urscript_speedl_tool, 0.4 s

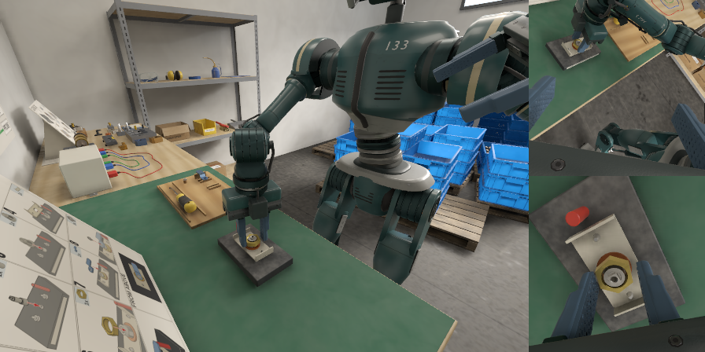R -35 337 416, -2 100 1, 92 1 39, 37. L 269 38 355, -74 55 38, 22 -34 91, 110. Base. Camera 388, -1 42 91, 100 3 0

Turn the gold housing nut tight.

speedl(in_tool([-0.001, -0.002, -0.006, -0.02, -0.01, -0.98]), a=5) # right
rq_move(168) # right
speedl(in_tool([0.000, 0.000, 0.000, 0.00, 0.00, 0.00]), a=5) # left
rq_move(0) # left
set_base([0.000, 0.000, 0.000])
